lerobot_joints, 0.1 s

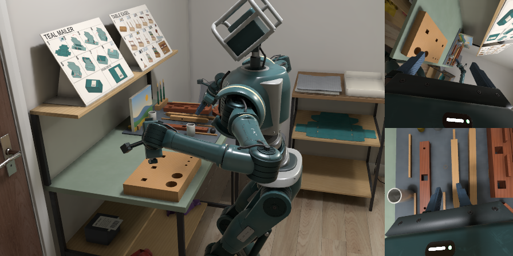R joints 103 106 -120 125 -117 44 18, 384 -437 83, 58 4 -81, 15 -99 5, 35. L joints 99 119 -90 122 -37 66 -154, 309 357 273, 44 -75 -49, 24 -43 87, 110. Torso joints 372. Base. Camera -198 1459 835, 28 -87 -39, -95 -30 -3
{"right_j1.pos": 103.1, "right_j2.pos": 106.3, "right_j3.pos": -120.5, "right_j4.pos": 124.7, "right_j5.pos": -117.3, "right_j6.pos": 44.0, "right_j7.pos": 18.4, "right_grip.pos": 32, "left_j1.pos": 99.1, "left_j2.pos": 118.7, "left_j3.pos": -89.8, "left_j4.pos": 122.2, "left_j5.pos": -37.5, "left_j6.pos": 66.3, "left_j7.pos": -154.0, "left_grip.pos": 100, "t1.pos": 372.5, "forward.pos": 0.0, "left.pos": 0.0, "turn_left.pos": 0.0}

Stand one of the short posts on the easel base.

{"right_j1.pos": 104.9, "right_j2.pos": 109.5, "right_j3.pos": -121.5, "right_j4.pos": 125.1, "right_j5.pos": -118.7, "right_j6.pos": 45.8, "right_j7.pos": 23.1, "right_grip.pos": 32, "left_j1.pos": 99.1, "left_j2.pos": 118.7, "left_j3.pos": -89.9, "left_j4.pos": 122.1, "left_j5.pos": -37.5, "left_j6.pos": 66.2, "left_j7.pos": -154.1, "left_grip.pos": 100, "t1.pos": 372.9, "forward.pos": 0.0, "left.pos": 0.0, "turn_left.pos": 0.0}
